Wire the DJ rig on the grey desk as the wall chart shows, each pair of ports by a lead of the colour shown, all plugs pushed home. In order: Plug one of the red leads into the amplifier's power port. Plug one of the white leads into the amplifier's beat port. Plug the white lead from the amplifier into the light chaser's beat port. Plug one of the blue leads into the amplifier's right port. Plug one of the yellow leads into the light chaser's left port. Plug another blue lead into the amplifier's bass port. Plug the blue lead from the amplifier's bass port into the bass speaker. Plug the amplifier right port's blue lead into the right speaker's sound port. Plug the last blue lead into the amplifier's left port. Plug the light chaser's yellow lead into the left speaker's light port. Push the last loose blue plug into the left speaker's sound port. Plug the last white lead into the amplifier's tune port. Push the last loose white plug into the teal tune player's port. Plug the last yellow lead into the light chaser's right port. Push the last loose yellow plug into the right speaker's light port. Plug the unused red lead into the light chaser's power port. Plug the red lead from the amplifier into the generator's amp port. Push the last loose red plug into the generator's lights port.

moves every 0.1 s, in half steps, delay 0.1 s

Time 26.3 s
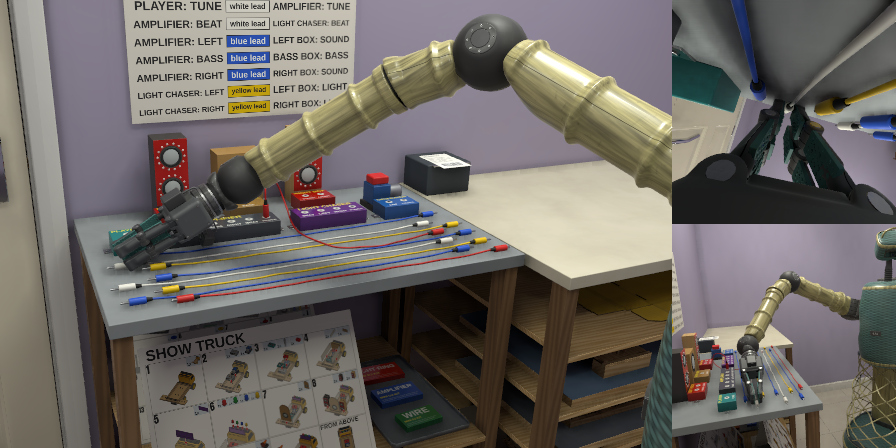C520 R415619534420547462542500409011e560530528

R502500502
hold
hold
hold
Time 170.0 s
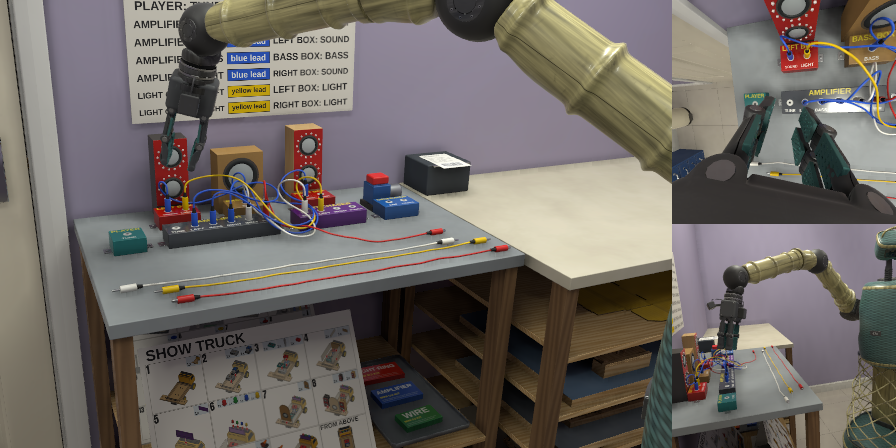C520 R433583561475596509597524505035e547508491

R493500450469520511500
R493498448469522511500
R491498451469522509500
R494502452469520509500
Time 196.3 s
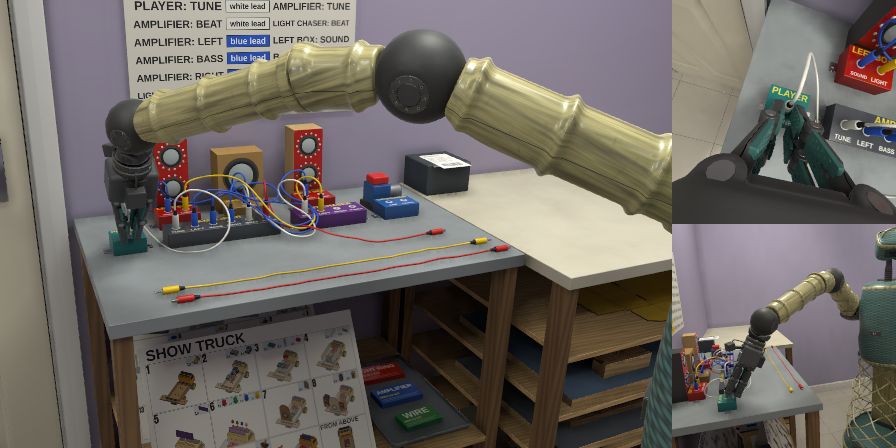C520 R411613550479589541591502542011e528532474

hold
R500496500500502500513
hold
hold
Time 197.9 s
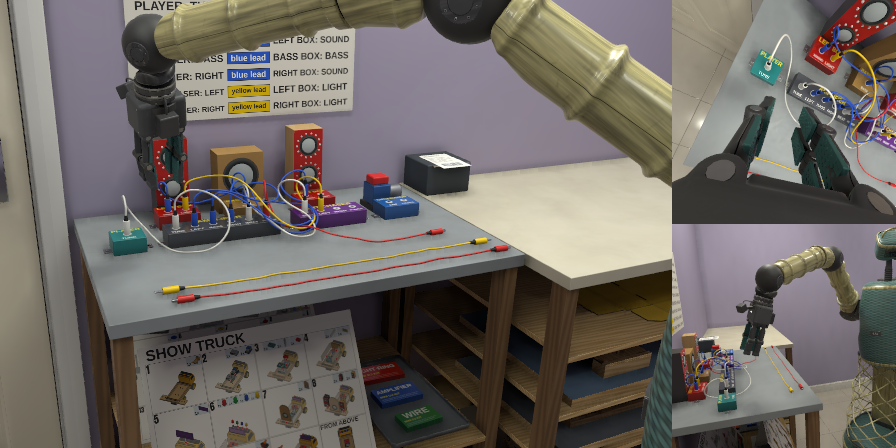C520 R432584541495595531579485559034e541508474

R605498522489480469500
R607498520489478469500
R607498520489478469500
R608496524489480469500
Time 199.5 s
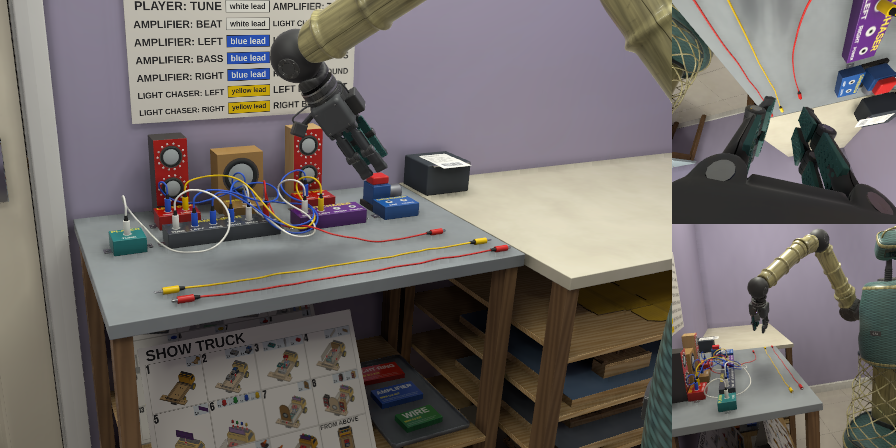C520 R521582560559578519503474597034e575480490

R601500521489480471500
R599506521491480471500e526488510
R597512520491478469500
R586532518489478469500
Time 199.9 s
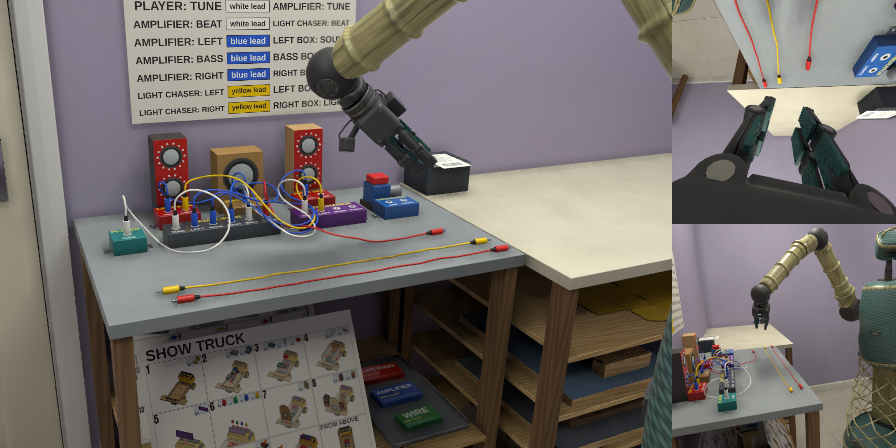C520 R543583565571566524483483597034e581477492

R572558516489480471500
R561576514489482473500
R553578511492482475500e470534527
R544572509493486481500
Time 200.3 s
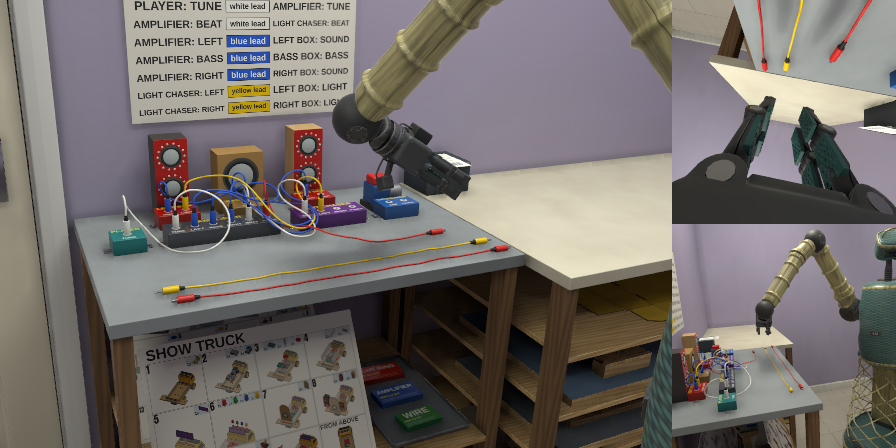C520 R558596568579553531466496594034e580479495

R536562506496492489500
R527550503
R518538501
R512522500
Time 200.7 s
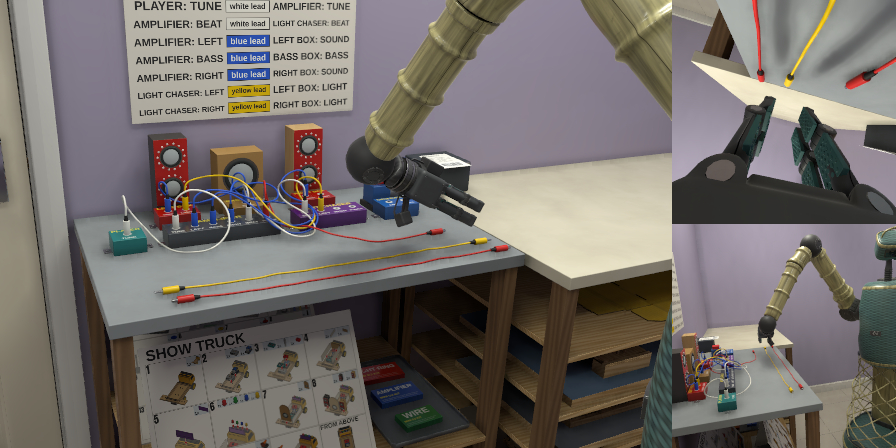C520 R565609570581548534461501592034e574486500

R506510501
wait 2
R500498498
hold
R502502500500498500486
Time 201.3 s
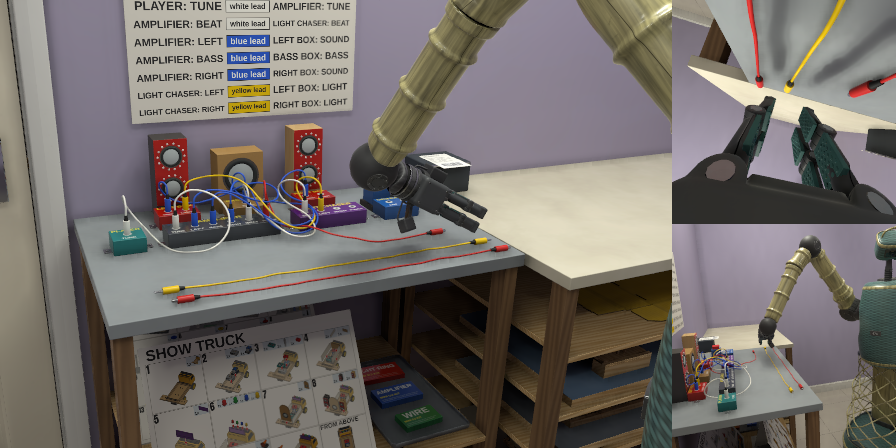C520 R566611570581548534461500592034e574487501

R511512502
R521524504
R523528506
R521524504e505510517
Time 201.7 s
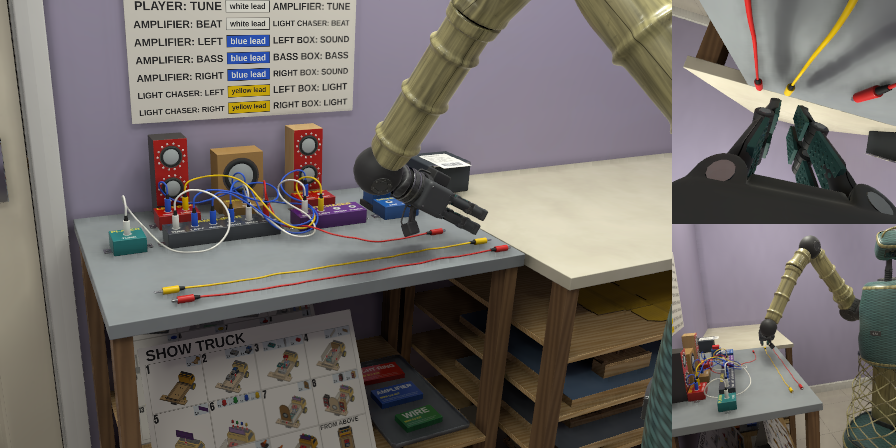C520 R569613570581548535460501592020e573488502

R513518502498500500500e503508516
R504514499e497508509
R498512500e495508505
R500510500e497508505
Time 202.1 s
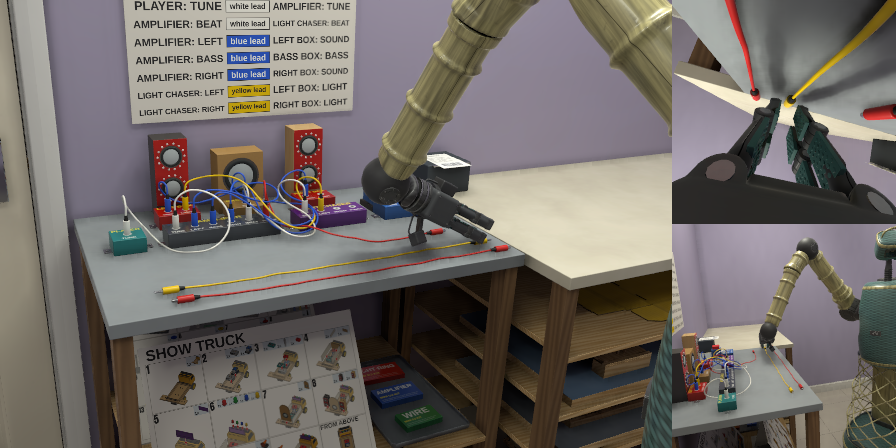C520 R572618571581548534460501592020e573490504

R502506500e496504503
R502504498e498502502
R500502498
hold
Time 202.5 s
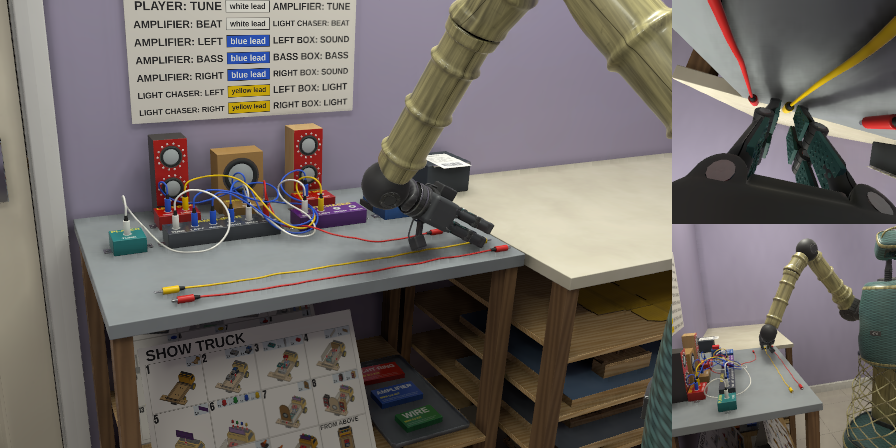C520 R572620571581548534460501592020e573491505

R498502498500500500490
R498502498500500500490
R498502500500500500484
hold
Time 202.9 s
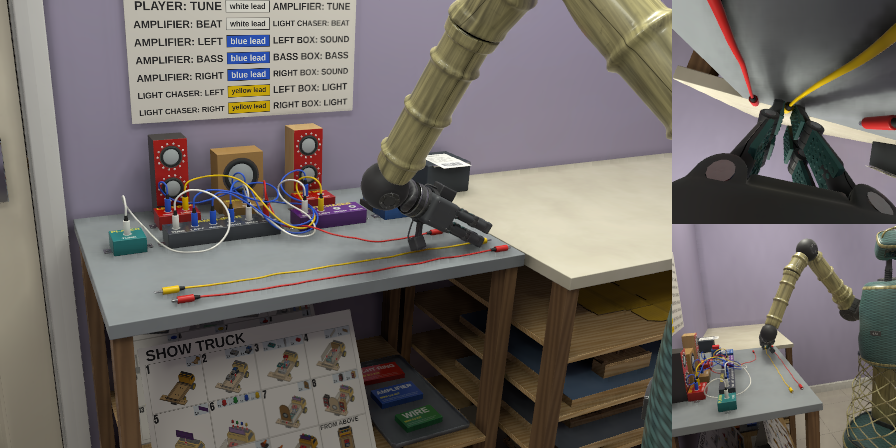C520 R572620571581548534460501592011e572491505

hold
hold
hold
R495484497
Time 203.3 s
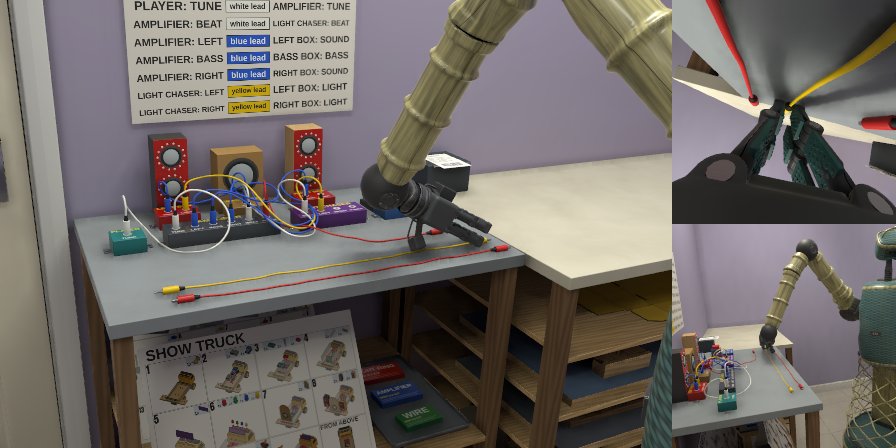C520 R572620571581548534460501592011e572491505

R489464496501502504500
R485442496504508511500
R484432499507514517500e546456486
R482434503510518523500e553456491
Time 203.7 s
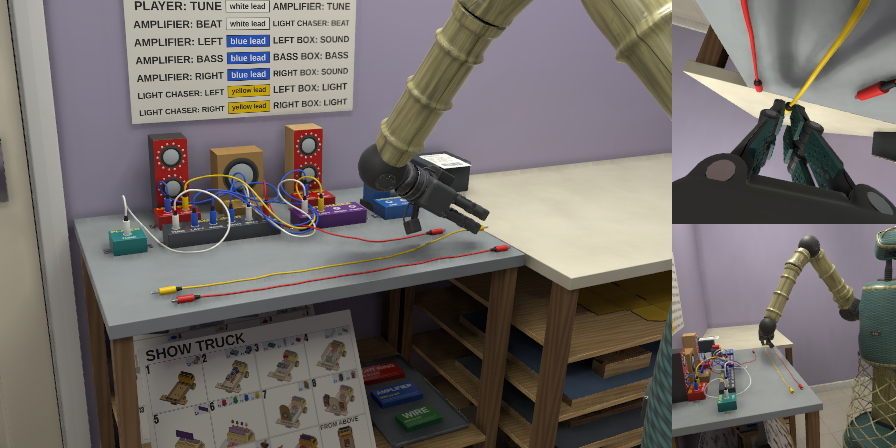C520 R569611570579552532464497593011e576486502

R479440508511522527500
R477440508511522529500
R477440508511522529500
R479442510511522529500
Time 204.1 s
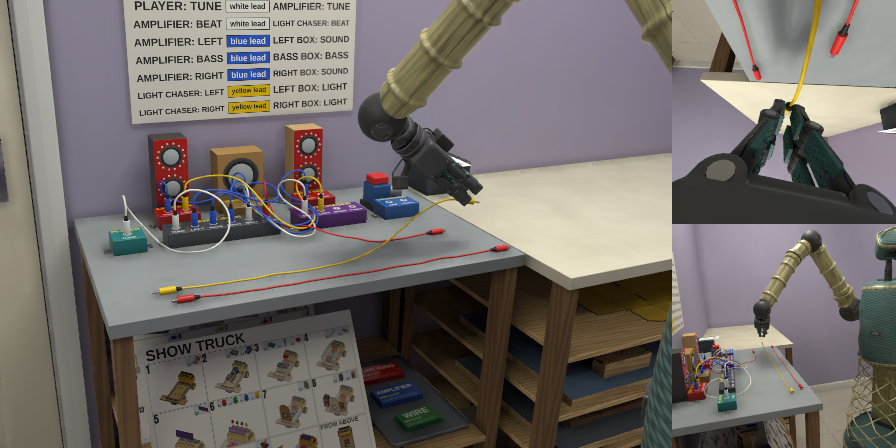C520 R564597572572565525481484597011e587477500

R481444509511522529500
R477444510511522529500e550474493
R473446511511522529500
R466458514511522529500
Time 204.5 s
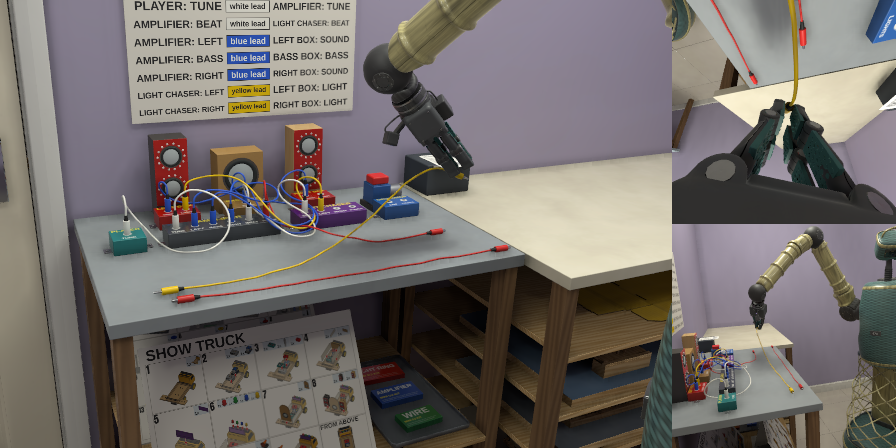C520 R559585574560577519502474597011e597471498

R458472515511522529500
R452486516511522529500
R450494517511522529500
R448498517511520531500
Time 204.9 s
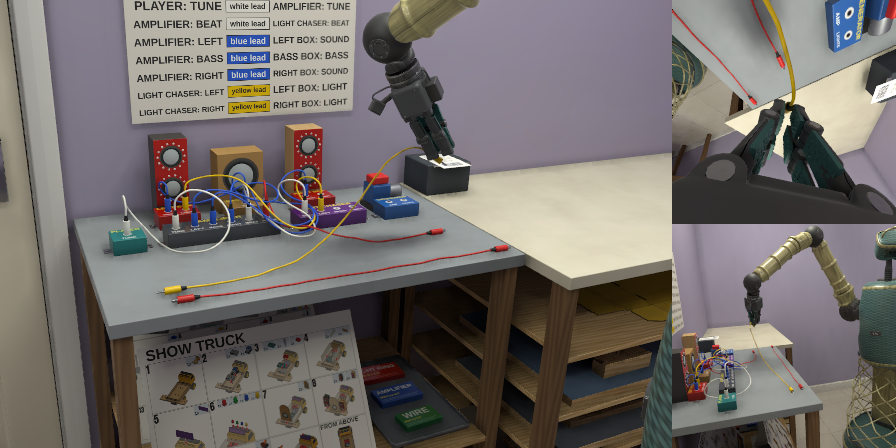C520 R550580577546587517525469592011e602469498

R448498517513520530500
R450500517513522530500e505502507
R448500515511522531500
R446500515511520531500
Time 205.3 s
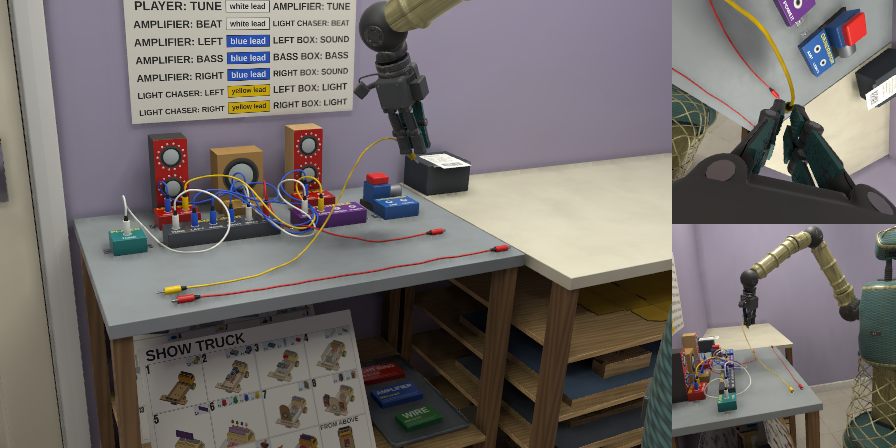C520 R539580581529594519546469583011e602470499

R445502513511520529500
R447502513511520529500
R448502515513520530500
R448502515513522530500
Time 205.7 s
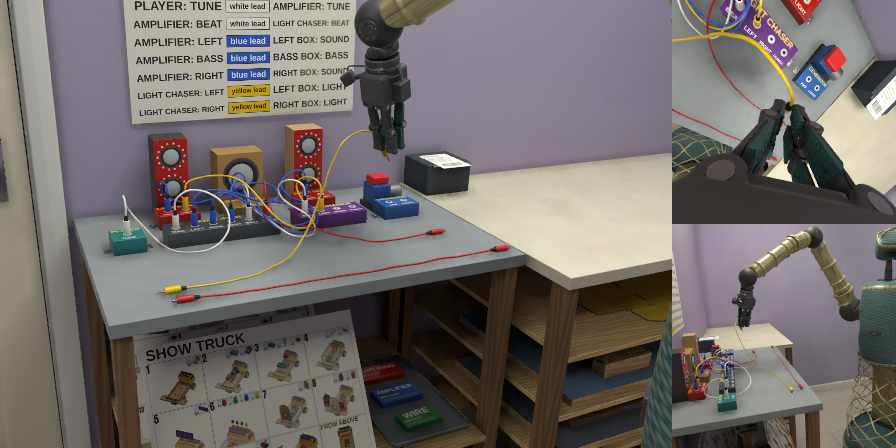C520 R527580585512597523565475572011e601470499

R447504513511522531500
R448510515511520531500
R452520518511520529500
R463534521513522528500
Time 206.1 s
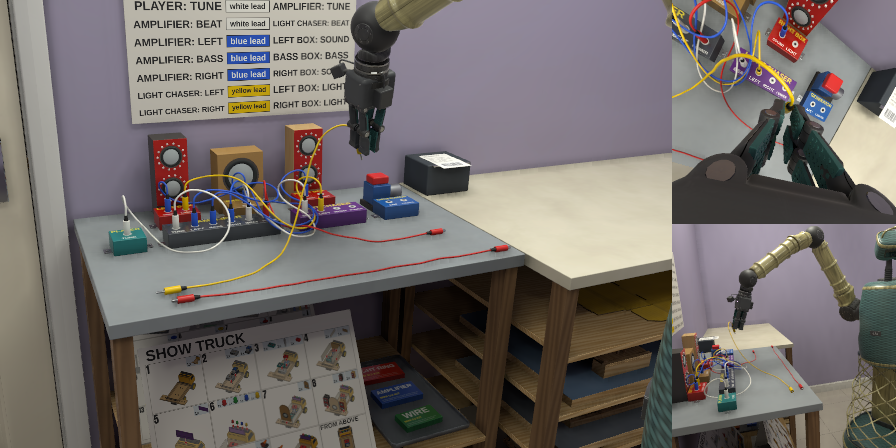C520 R515582588495595530580486558011e597471498

R471546519513520530500
R479554520511518527500
R483556521508514521500
R485552517506508513500
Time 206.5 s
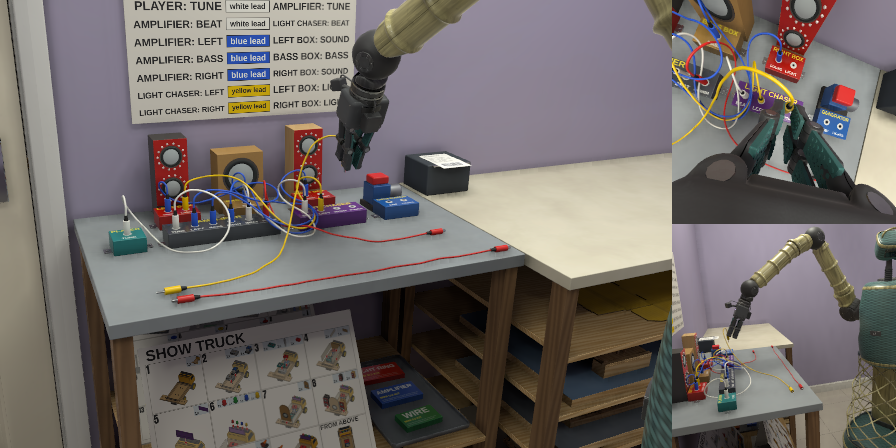C520 R509591593482590539590499544011e591473496

R488540512
R493520507
R498506502500500500500
hold
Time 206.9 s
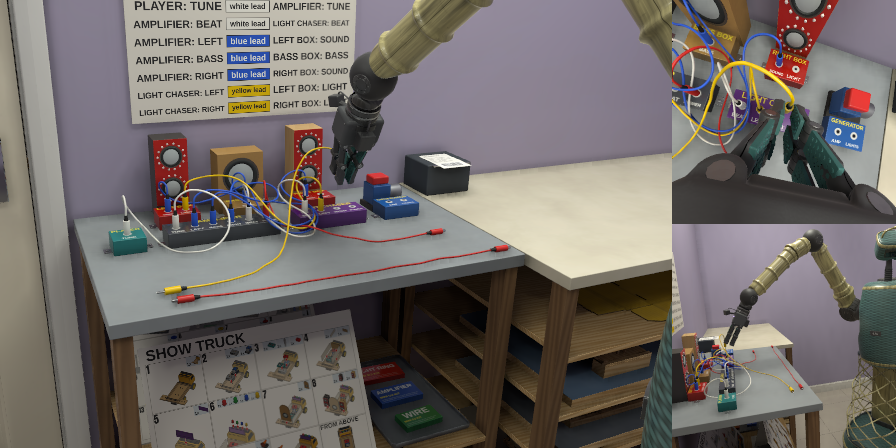C520 R507599595479589542591501542011e585477498

hold
hold
hold
R501518496
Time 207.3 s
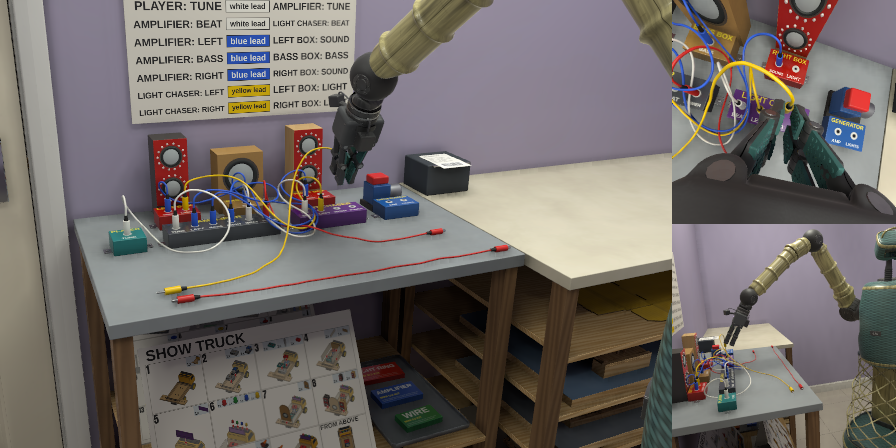C520 R507599595479589542591501542011e585478498

R499534492
R499540492500500502500
R499538494
R501530496
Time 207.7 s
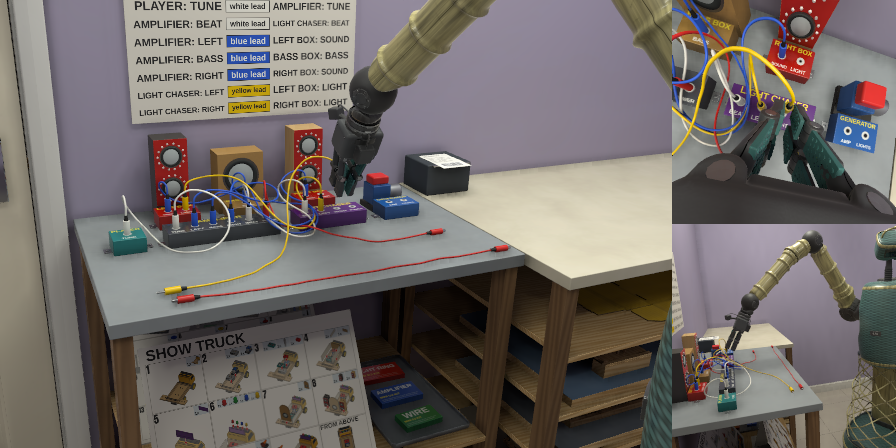C520 R507605594479588542591502542011e583479499

R502522498
R500516500
R498512498
R498510498
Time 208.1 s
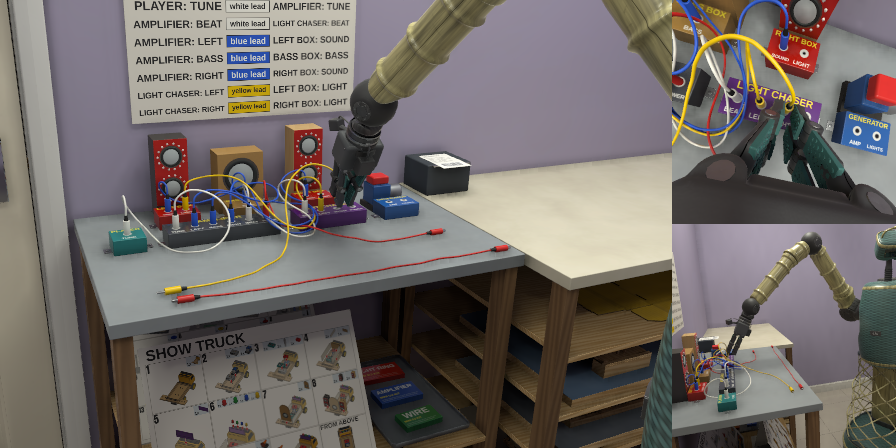C520 R507610594479588542591502542011e580481500

R500508498
hold
R500504498498500500500
hold
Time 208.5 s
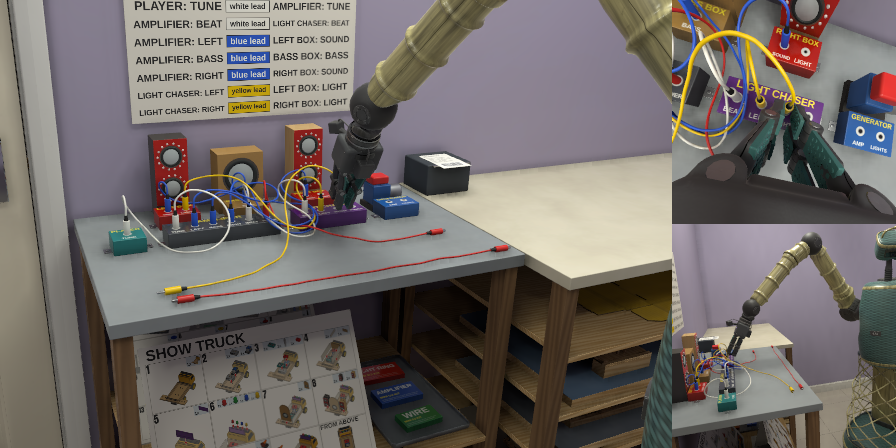C520 R507611594478588542591502542011e579482500

hold
R500510498
R500520500
R500526500
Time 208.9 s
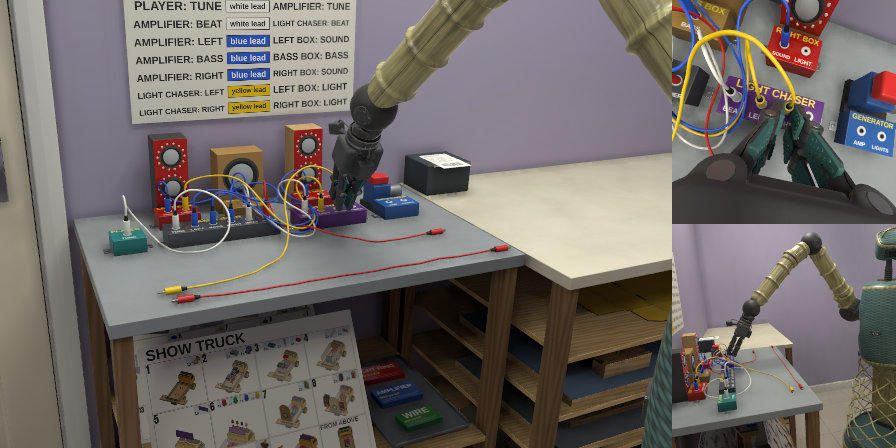C520 R507612594478588542591502542011e579482500

R500528500
R500528500
R500518500
R500508498e511504516
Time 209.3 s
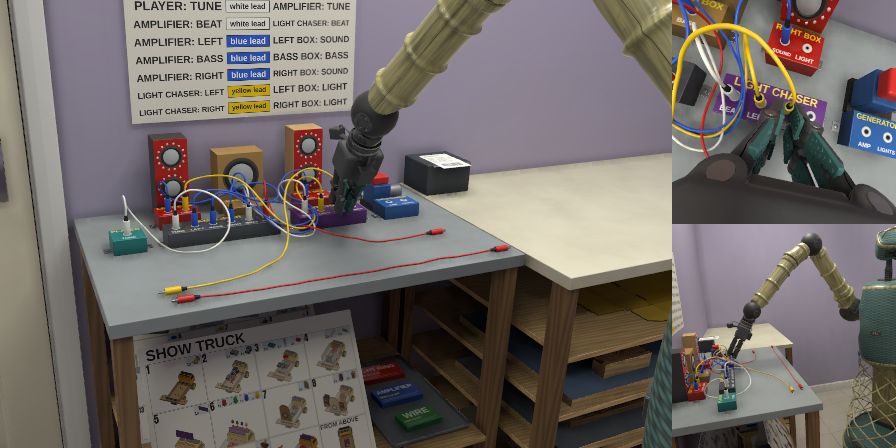C520 R507614594477587543591503542011e578483500

R500498498
R500496498
hold
hold
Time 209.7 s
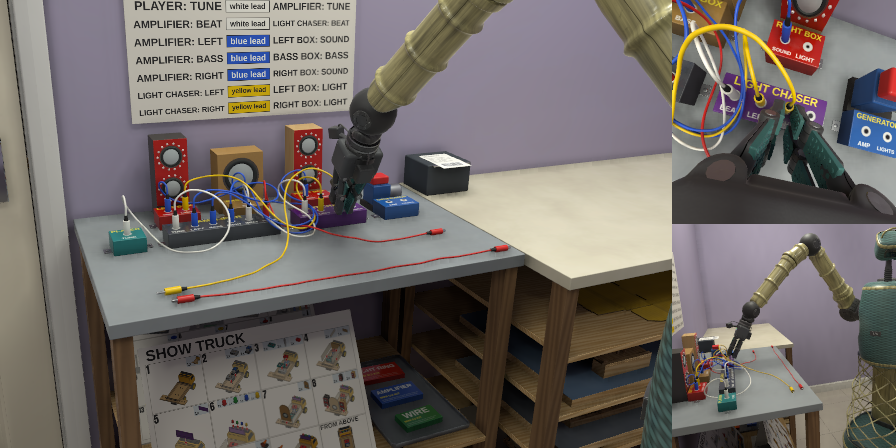C520 R507614594479589541591502542011e579483501

R502498500500500500513
R500498498
hold
R500498500
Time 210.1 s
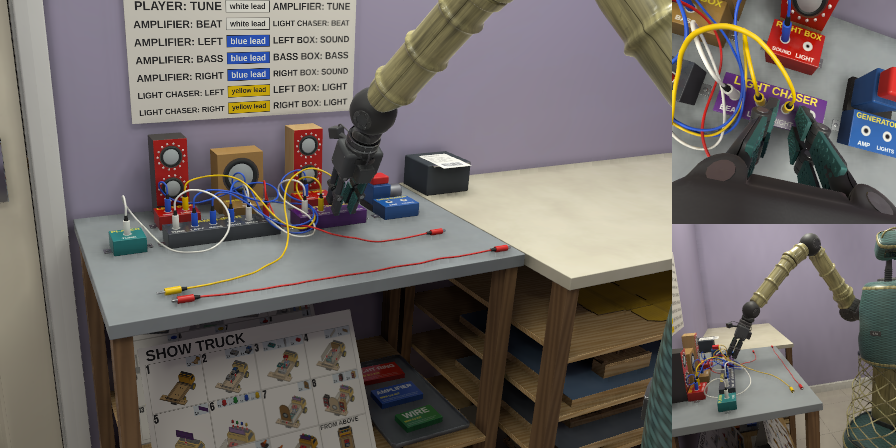C520 R507614594479589541591502542024e579483501

R504488497
R508468486
R512444474496502501500
R516426465490508504500
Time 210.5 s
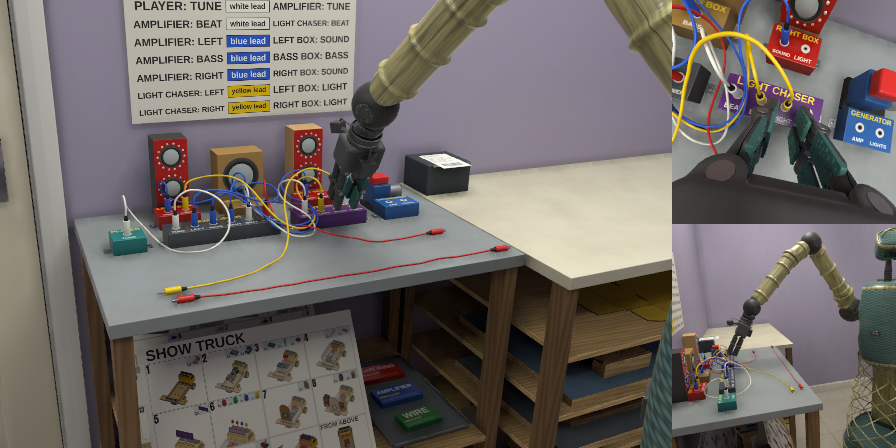C520 R508609592479589541591503542024e581481500

R516420461483514507500
R512422461475518508500
R499428460469520509510
R482438454467522510500
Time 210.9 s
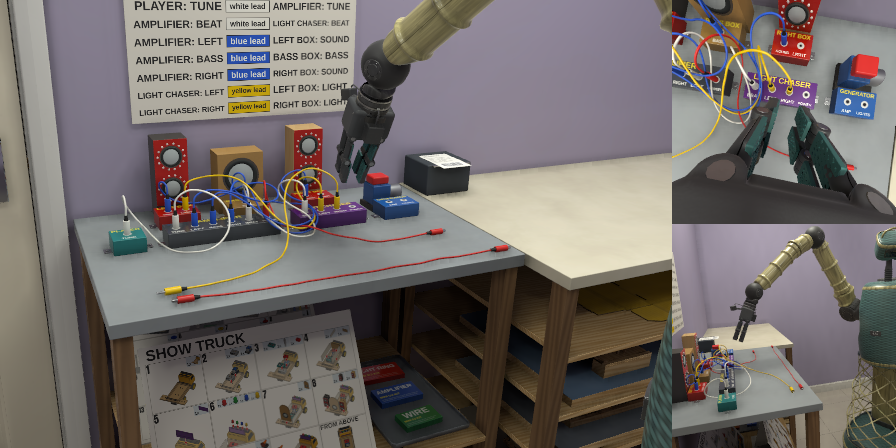C520 R511592584478593531594513530024e594472496

R465452447467522510500
R454468443467522510500
R447484440468522512500e503508520
R443494443468522512500e498512523
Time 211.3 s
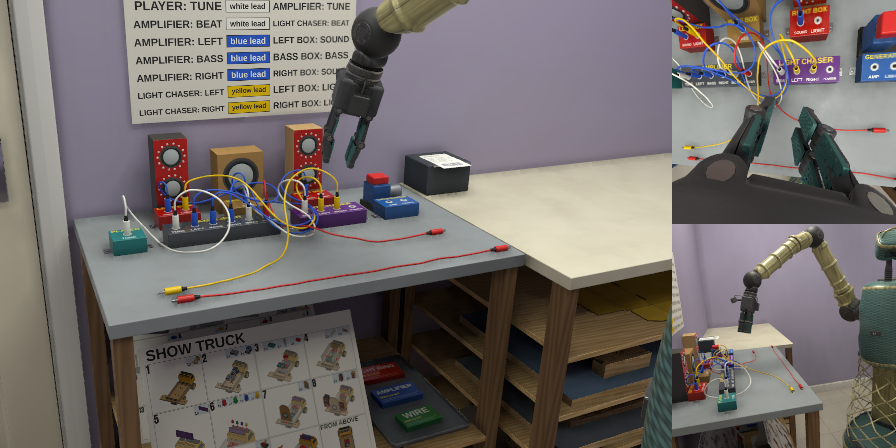C520 R503583572474596512596524510034e600470498

R443498443468522512500e494514521
R443500441468522512500e494516521
R443500439469522511500e492516522
R443500441469522511500
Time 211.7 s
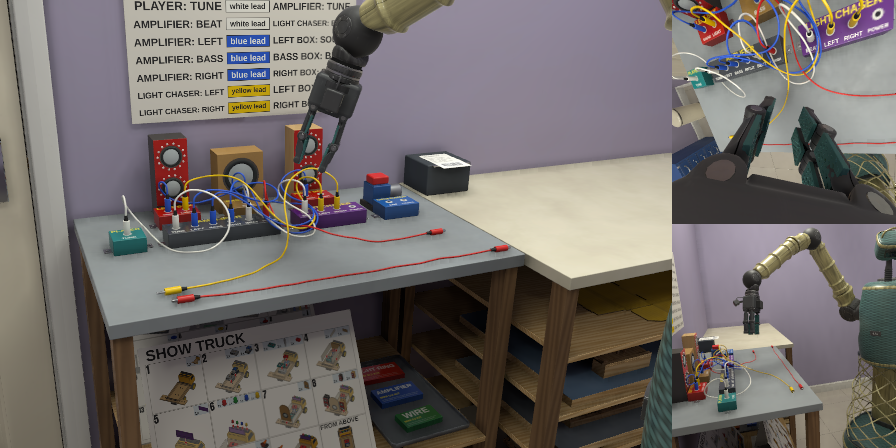C520 R491582559468594495594531487034e599472501

R443500443468522512500
R445502442468522512500
R445502442468522512500
R445502442468522512500
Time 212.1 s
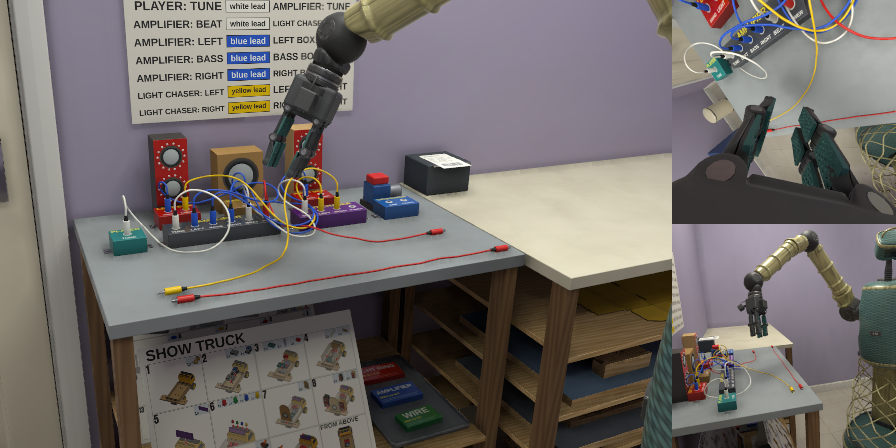C520 R479582547459589480588533465034e597475505

R446502444468522512500
R448500446468522512500
R448502444468522512500
R448504444469524511500
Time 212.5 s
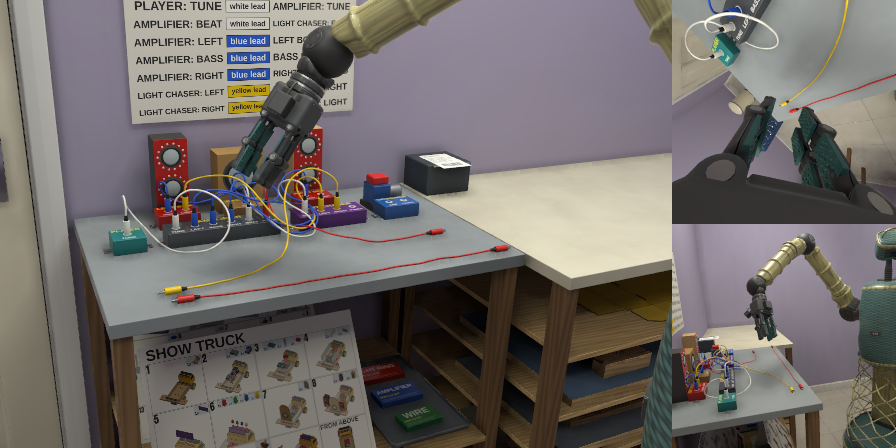C520 R468582535448579468578528444034e595479509

R450512448469524511500
R455526453468522512500
R461542460468522514500
R465556463468522514500
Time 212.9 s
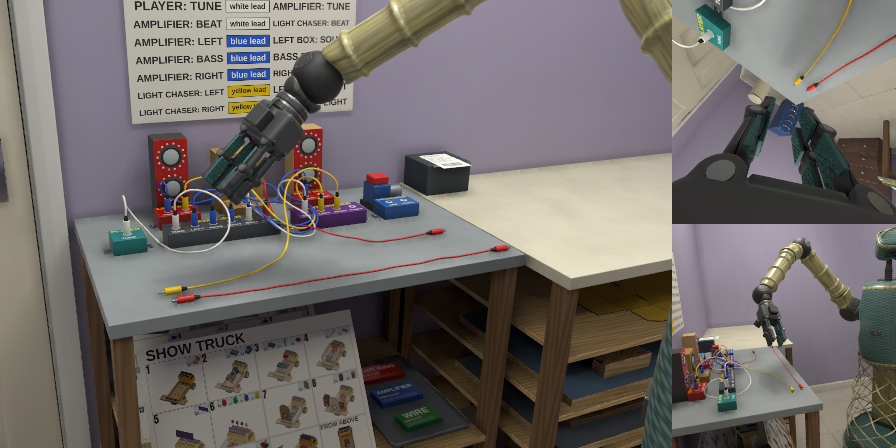C520 R458585524437567461565518426034e594484516

R470564467468522512500
R473568470468522512500
R475568472473520511500
R480564477481514507500
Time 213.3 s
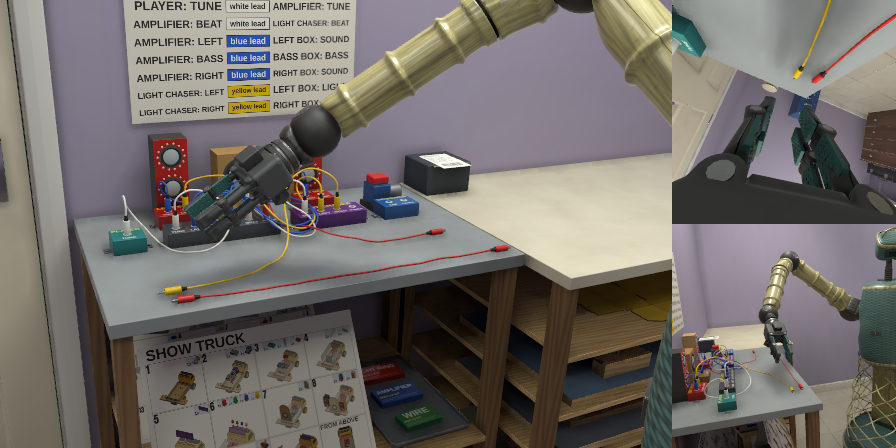C520 R451599517425552459551504414034e594501533

R484552480489508504500
R487542482494504503500
R490528488
hold
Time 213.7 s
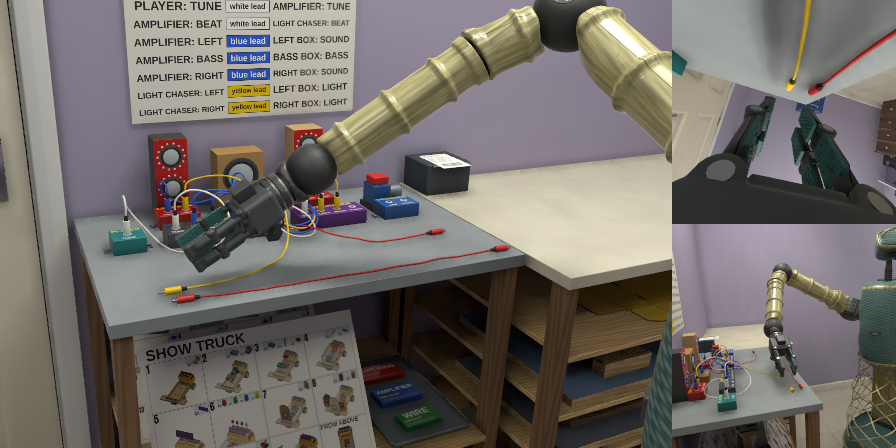C520 R448609513422547459546499411034e593516544

hold
R501500496
hold
R491508495500500500486
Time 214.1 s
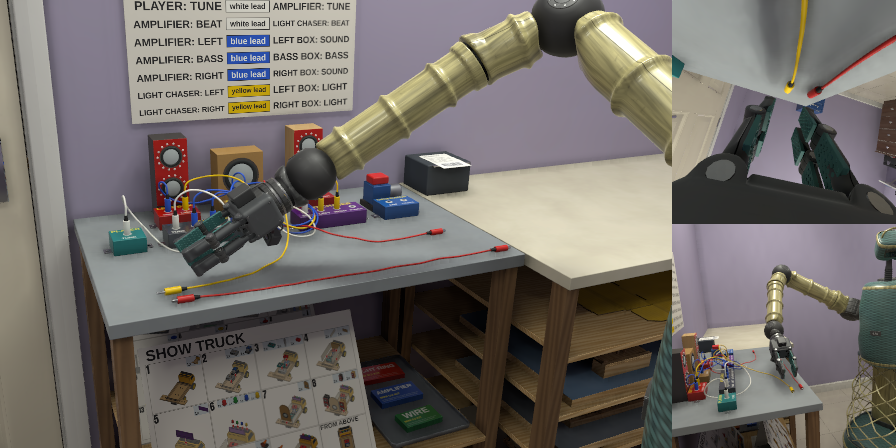C520 R447610512422547459546499411034e593519545

R480520491
R476528488
R478526492
R485520495
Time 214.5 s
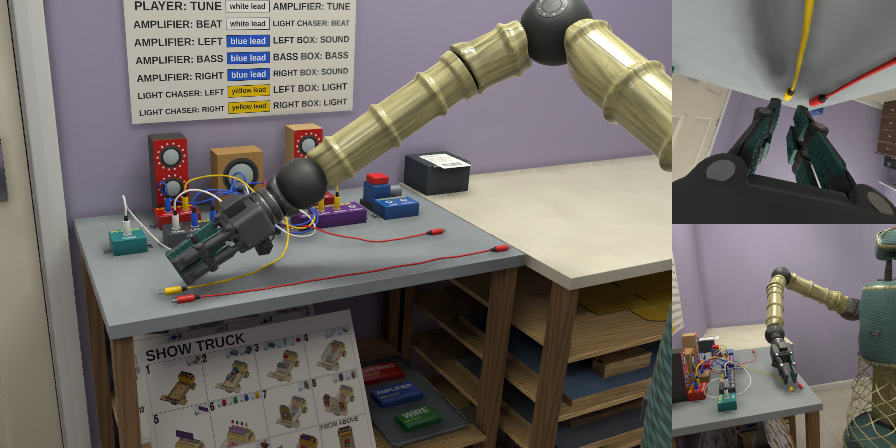C520 R443615511422547459546499411020e589522545

R493516497
R498514498
R500510498
R499506496
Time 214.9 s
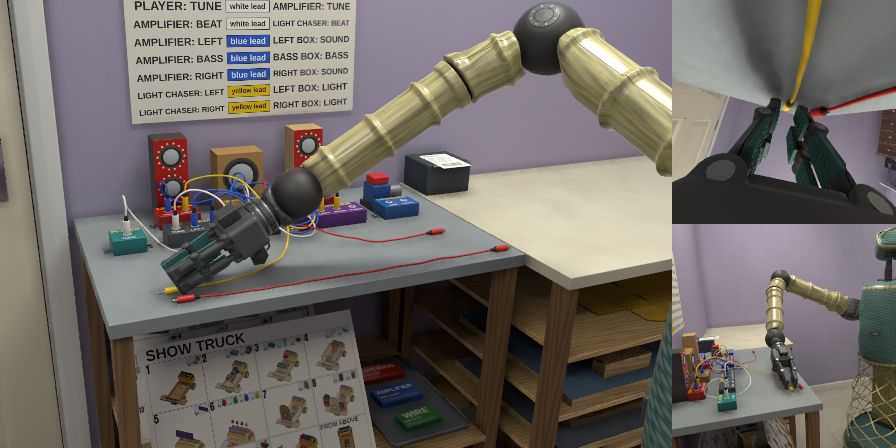C520 R442618510422547459546499411020e587526546

R500506498
R500504500
hold
hold
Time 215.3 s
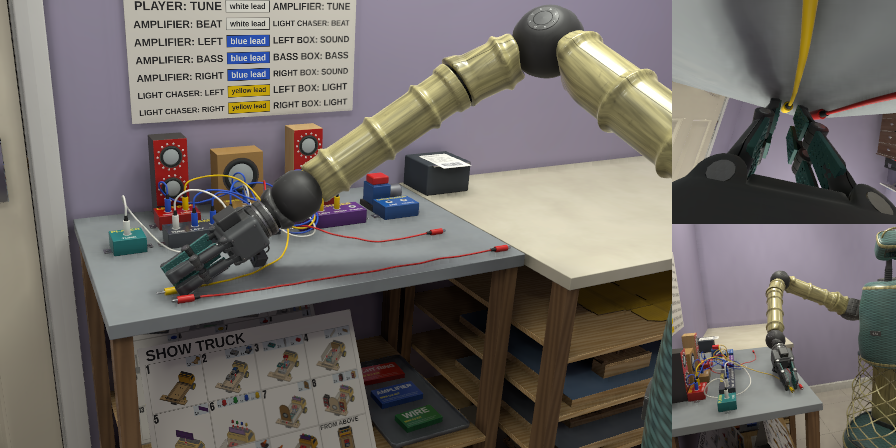C520 R442619510422547459546499411020e587527547

R502504502500500498490
R502504502500500498490
R500504500500500500486
R500502498
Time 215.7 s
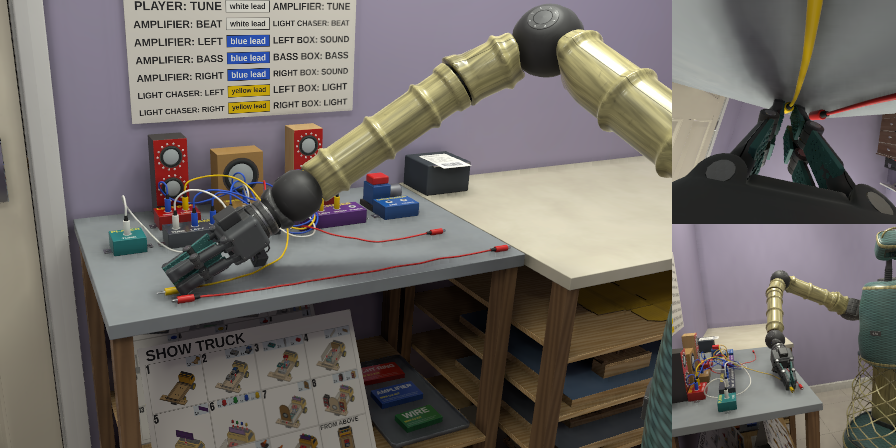C520 R442619510422547459546499411011e587527546

hold
R499502496
hold
hold
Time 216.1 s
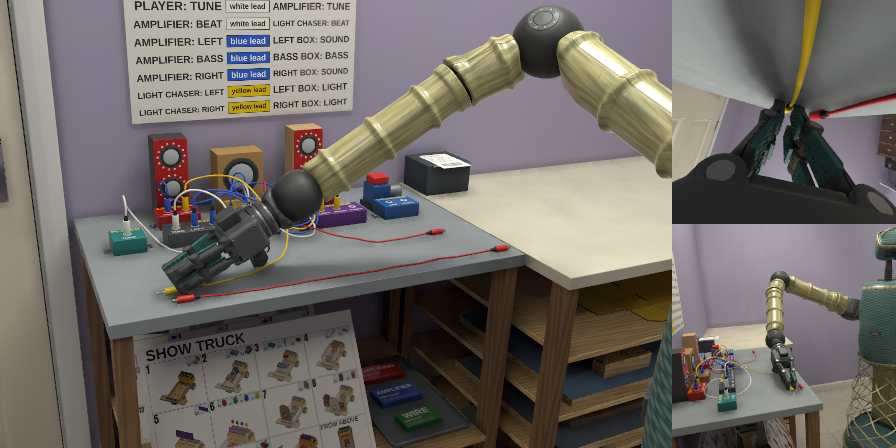C520 R442619510422547459546500411011e587527547

hold
R504484501
R509464507502500498500
R514440512508496497500
R517424515513490496500
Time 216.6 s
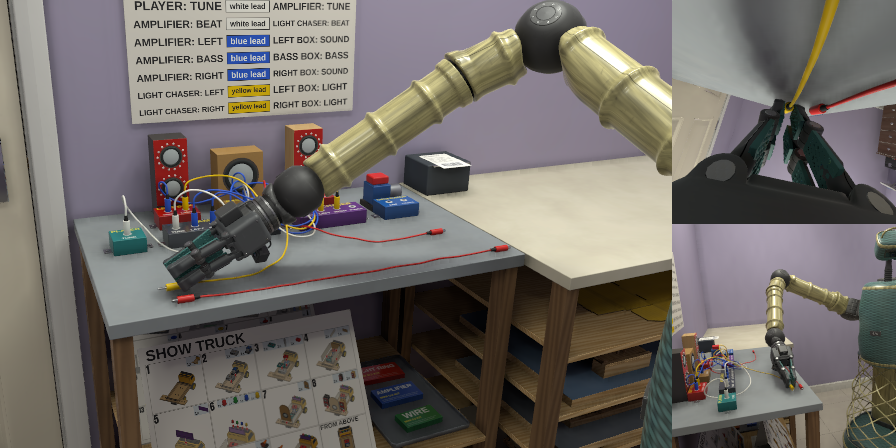C520 R443616511422547459546499411011e588524545

R517416526521484492500
R516414536527482489500
R516414536531480489500
R516416536532478488500
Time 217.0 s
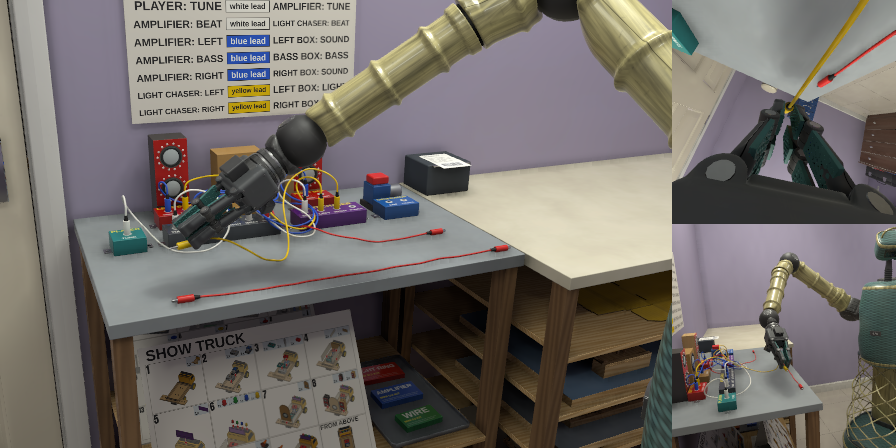C520 R447599516428556459555509417011e588501529

R522426543532478486500
R525438550530478487500
R531462562531478489500
R534482569531478489500
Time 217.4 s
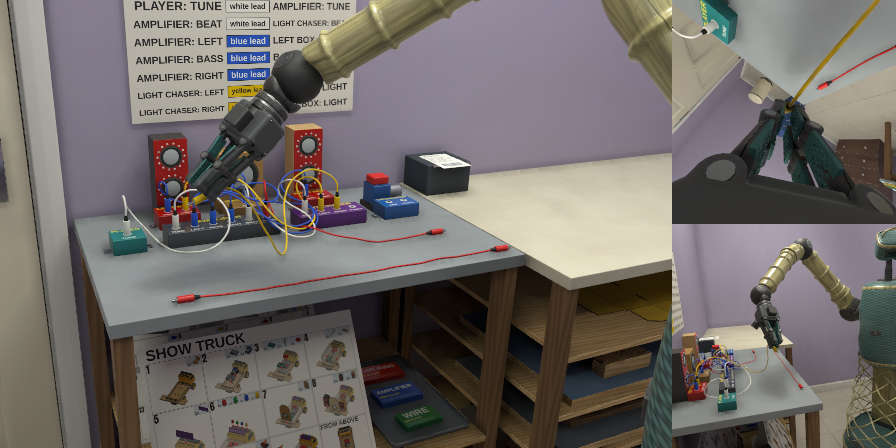C520 R451583526440571462569522431011e586486512

R537494573531478489500
R539496572531478489500
R539498570531478489500
R539498570531478489500
